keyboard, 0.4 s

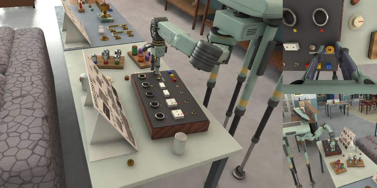R 100 624 1066, 0 100 -1, -23 1 97, 31. Base. Camera 727, 2 60 80, 100 -3 0

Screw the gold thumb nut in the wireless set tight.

> q44 j1 x15
